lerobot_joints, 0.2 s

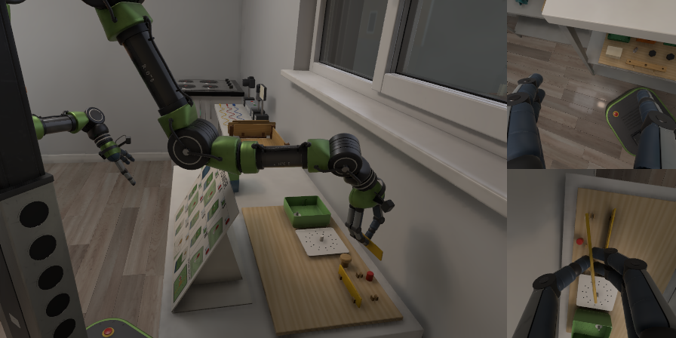R joints 70 21 77 19 -59 139, 307 -778 1033, -5 -15 -99, -81 59 -5, 0, tips 0 -8 144, 12 7 146, -12 6 146. L joints 2 -26 110 40 -87 33, 360 131 947, 51 -19 -84, -60 -77 -19, 126, tips 0 75 145, 12 -74 147, -12 -74 147. Torso joints 834. Base. Camera -433 -860 1513, 80 44 -41, 50 -86 5
{"right_j1.pos": 69.5, "right_j2.pos": 20.8, "right_j3.pos": 77.4, "right_j4.pos": 19.4, "right_j5.pos": -58.6, "right_j6.pos": 139.2, "right_grip.pos": 0, "right_thumb_x.pos": 0.0, "right_thumb_y.pos": -8.0, "right_thumb_z.pos": 143.7, "right_index_x.pos": 11.5, "right_index_y.pos": 6.8, "right_index_z.pos": 145.9, "right_middle_x.pos": -11.5, "right_middle_y.pos": 6.4, "right_middle_z.pos": 146.1, "left_j1.pos": 2.2, "left_j2.pos": -25.5, "left_j3.pos": 109.6, "left_j4.pos": 39.9, "left_j5.pos": -86.8, "left_j6.pos": 32.5, "left_grip.pos": 100, "left_thumb_x.pos": 0.0, "left_thumb_y.pos": 75.2, "left_thumb_z.pos": 145.4, "left_index_x.pos": 11.5, "left_index_y.pos": -74.1, "left_index_z.pos": 146.5, "left_middle_x.pos": -11.5, "left_middle_y.pos": -74.1, "left_middle_z.pos": 146.5, "t1.pos": 834.2, "forward.pos": 0.0, "left.pos": 0.0, "turn_left.pos": 0.0}

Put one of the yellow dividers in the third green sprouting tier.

{"right_j1.pos": 68.5, "right_j2.pos": 15.0, "right_j3.pos": 92.3, "right_j4.pos": 28.2, "right_j5.pos": -70.5, "right_j6.pos": 132.4, "right_grip.pos": 0, "right_thumb_x.pos": 0.0, "right_thumb_y.pos": 15.1, "right_thumb_z.pos": 129.8, "right_index_x.pos": 11.5, "right_index_y.pos": -13.0, "right_index_z.pos": 135.7, "right_middle_x.pos": -11.5, "right_middle_y.pos": -15.5, "right_middle_z.pos": 134.2, "left_j1.pos": 2.1, "left_j2.pos": -25.5, "left_j3.pos": 109.6, "left_j4.pos": 40.0, "left_j5.pos": -86.8, "left_j6.pos": 32.5, "left_grip.pos": 100, "left_thumb_x.pos": 0.0, "left_thumb_y.pos": 75.2, "left_thumb_z.pos": 145.4, "left_index_x.pos": 11.5, "left_index_y.pos": -74.1, "left_index_z.pos": 146.5, "left_middle_x.pos": -11.5, "left_middle_y.pos": -74.1, "left_middle_z.pos": 146.5, "t1.pos": 834.1, "forward.pos": -0.1, "left.pos": -0.1, "turn_left.pos": 0.0}
